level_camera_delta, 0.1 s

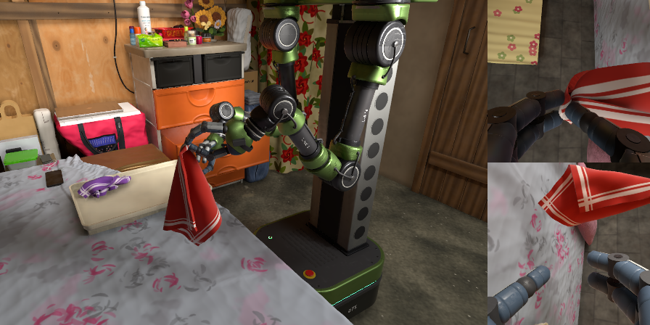R -142 487 1052, -28 31 -91, -10 -95 -30, 36, tips 0 -27 146, 12 26 146, -12 26 146. L -130 307 785, -99 14 -7, 13 99 1, 0, tips 0 5 144, 12 -12 147, -12 -12 147. Base. Camera 1192, 0 41 91, 100 0 0

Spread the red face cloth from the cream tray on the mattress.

R500500500500500500501t500500500i500500500m500501500 L500500500t500473483i500522489m500523489 B500500500
